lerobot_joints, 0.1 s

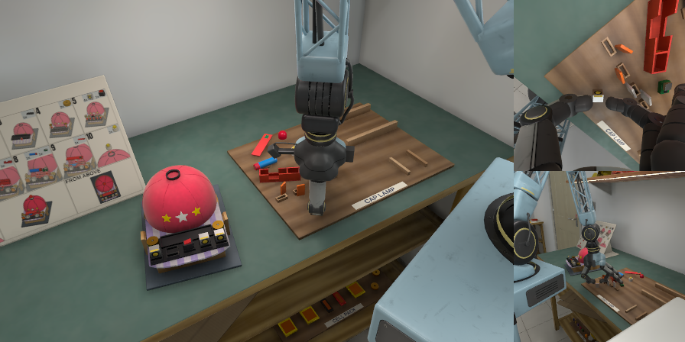R joints -16 32 -21 143 59 7 -4, 454 -42 36, 4 -8 -100, 55 -83 9, 20, tips 0 -23 158, 30 124 158, 0 20 160, -30 124 157. Torso joints 553. Camera 76 481 656, 56 -52 -64, -71 -70 -6
{"j1.pos": -16.2, "j2.pos": 31.7, "j3.pos": -21.0, "j4.pos": 143.5, "j5.pos": 59.1, "j6.pos": 7.4, "j7.pos": -4.2, "grip.pos": 13, "thumb_x.pos": 0.0, "thumb_y.pos": -22.7, "thumb_z.pos": 157.6, "index_x.pos": 30.3, "index_y.pos": 124.0, "index_z.pos": 157.5, "middle_x.pos": 0.0, "middle_y.pos": 20.4, "middle_z.pos": 159.9, "ring_x.pos": -30.3, "ring_y.pos": 123.9, "ring_z.pos": 157.4, "t1.pos": 552.9}

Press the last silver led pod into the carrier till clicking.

{"j1.pos": -13.6, "j2.pos": 32.0, "j3.pos": -18.2, "j4.pos": 143.5, "j5.pos": 60.2, "j6.pos": 6.0, "j7.pos": -5.4, "grip.pos": 13, "thumb_x.pos": 0.0, "thumb_y.pos": -22.8, "thumb_z.pos": 157.6, "index_x.pos": 30.3, "index_y.pos": 123.6, "index_z.pos": 157.8, "middle_x.pos": 0.0, "middle_y.pos": 20.5, "middle_z.pos": 159.8, "ring_x.pos": -30.3, "ring_y.pos": 123.5, "ring_z.pos": 157.6, "t1.pos": 553.0}
